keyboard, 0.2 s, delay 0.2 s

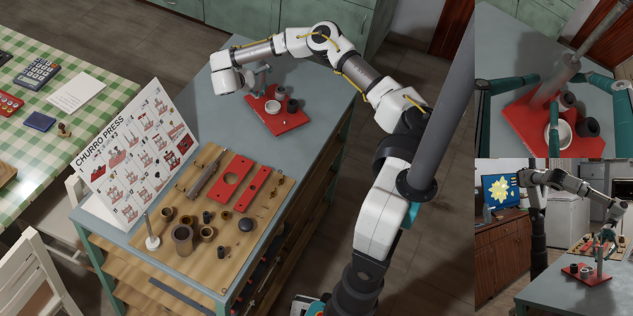R 92 1340 1442, 46 55 69, 83 0 -56, 50, tips 0 -32 199, 27 16 200, -27 16 199. Base. Camera 1461, 0 78 62, 100 0 0

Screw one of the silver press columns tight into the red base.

> r7 w1 k7 j4
